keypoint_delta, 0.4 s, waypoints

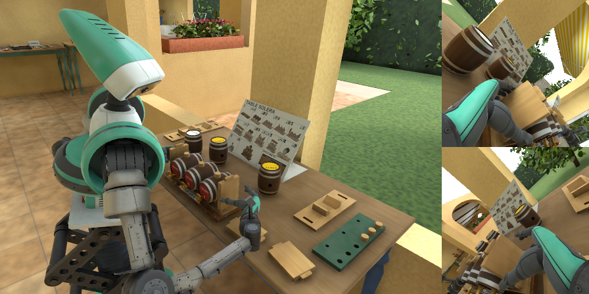R 65 607 846, -61 11 78, 79 0 62, 96, tips 15 -12 123, 24 104 125, 6 106 126, -10 40 66, -22 40 59. L -181 621 1145, 63 -1 -78, -78 3 -63, 96, tips 17 13 122, 22 -103 125, 5 -102 125, -13 -103 122, -27 -94 107. Base. Camera 712, 1 44 90, 100 -2 0

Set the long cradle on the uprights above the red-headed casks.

R500500500t500500500i500502500m500500500r500500500l500500500 L480489526t498500500i499496498m499495500r500494499l499488494
